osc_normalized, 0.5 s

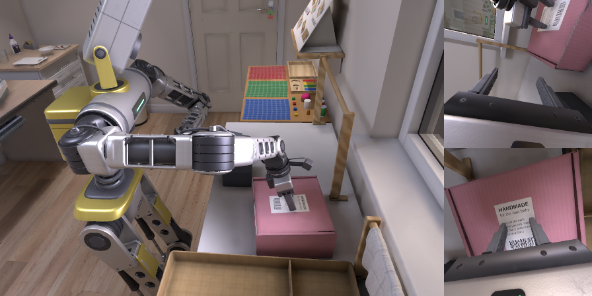R 541 -53 117, 31 1 -95, 3 -100 0, 47. L 397 97 208, 97 -2 -24, -24 1 -97, 81. Base. Camera 417 -803 810, -9 83 -55, 100 6 -6

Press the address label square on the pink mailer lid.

[-0.093, -0.004, 0.033, -0.004, 0.002, 0.001, 0.15, 0.000, 0.000, 0.000, 0.000, 0.000, 0.000, -0.47, 0.000, 0.000, 0.000]
